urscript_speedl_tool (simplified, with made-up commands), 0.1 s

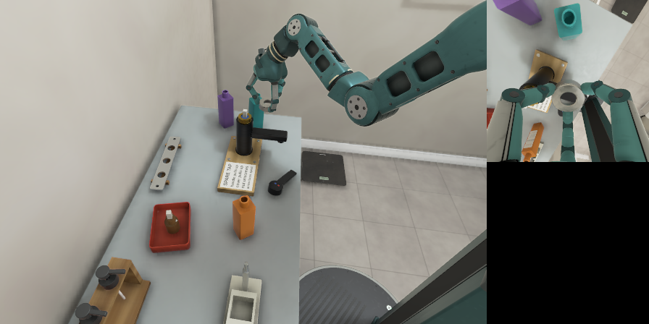R 85 517 762, 0 100 0, 96 0 -28, 46, tips 0 -31 151, 27 16 151, -28 16 151. Base. Camera 713, 1 72 69, 100 -1 0

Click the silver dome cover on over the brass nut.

speedl(in_tool([-0.118, -0.130, -0.064, 0.00, 0.00, 0.00]), a=5)
rq_move(201)
set_thumb([0.000, 0.000, 0.000])
set_index([0.000, 0.000, 0.000])
set_middle([0.000, 0.000, 0.000])
set_base([0.000, 0.000, 0.00])
